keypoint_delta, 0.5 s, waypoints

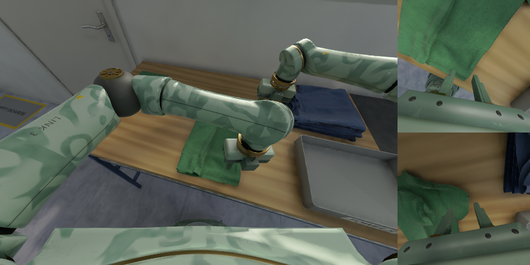R 265 399 393, -6 100 1, 97 6 -25, 46. L 117 398 154, -3 100 0, 100 3 1, 39. Base. Head 0 55. Camera 470, 0 82 57, 100 0 0

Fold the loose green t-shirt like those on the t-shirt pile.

R506517505502500504501500500 L525519482496500486500500518 B500500500
